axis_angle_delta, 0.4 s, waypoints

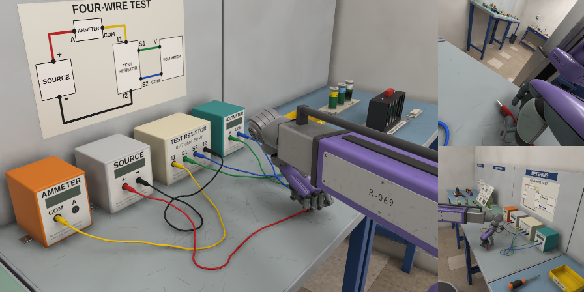R 331 -429 12, -3 -17 -98, -92 40 -4, 10, tips 17 27 104, 17 68 105, 6 37 86, -8 32 78, -18 32 70. Base. Camera 304 426 532, 26 -88 -40, -96 -28 0

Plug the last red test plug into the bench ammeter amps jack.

position: -0.1 -0.1 -1.7; rotation: 0.49 0.87 0.00 0.7; gripper: 0.8; thumb: 0.0 -0.1 0.0; index: 0.0 -0.2 0.0; middle: 0.0 0.0 0.1; ring: -0.1 0.0 0.0; little: 0.0 0.0 0.1
base: 0.0 0.0 0.0
